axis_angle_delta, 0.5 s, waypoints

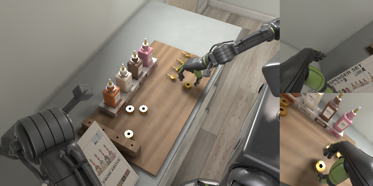R 360 -310 57, 0 1 -100, 100 -4 0, 51, tips 15 14 124, 24 80 125, 6 80 126, -10 40 66, -22 39 59. L 467 354 411, 0 0 -100, -100 0 0, 96, tips 15 12 123, 21 -106 124, 4 -106 125, -13 -107 122, -28 -104 102. Base. Camera 158 455 920, 32 -54 -78, -86 -51 -1

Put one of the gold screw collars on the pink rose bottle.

right position: 0.0 0.0 -2.8; gripper: 2.8; thumb: 0.0 1.3 0.0; index: 0.0 -1.3 0.0; middle: 0.0 -1.2 -0.1; ring: 0.0 0.0 0.1; little: 0.1 0.0 0.1
left position: 0.0 0.0 0.0; rotation: -1.00 0.06 0.03 0.1; thumb: 0.0 0.0 0.0
base: 0.0 0.0 0.0
